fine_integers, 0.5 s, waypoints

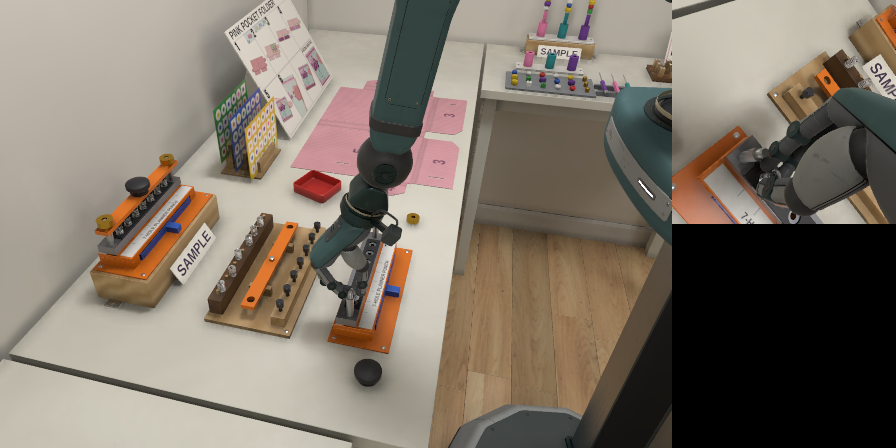R 495 22 871, -31 -1 -95, 95 2 -31, 4, tips 16 31 124, 24 50 125, 7 50 125. Base. Camera 469 657 1486, 6 -79 -60, -100 -8 0
49535,2219,87100,-20350,-20679,3303,382,1591,3112,12434,2426,4973,12489,660,5016,12525,0,0,0

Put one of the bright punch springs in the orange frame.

49932,2142,86220,-20884,-21218,2357,0,1643,3908,12233,2298,4779,12398,626,4635,12356,-4,0,-1
